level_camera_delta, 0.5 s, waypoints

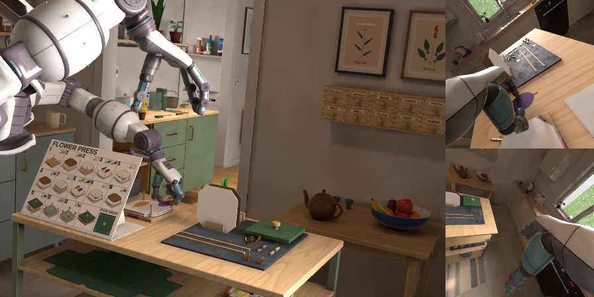R -111 155 1305, 1 100 0, 94 -1 33, 119, tips 21 -14 152, 30 130 154, 6 130 155. L -158 618 2090, 1 100 0, -88 1 47, 19, tips 25 -30 133, 26 -85 135, 9 -55 82. Base. Camera 687, 2 18 98, 100 -8 0

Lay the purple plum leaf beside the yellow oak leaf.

R500501500500500501500t500500500i500500500m500500500 L450512568499502501496t500498499i500503499m500500501 B500500500
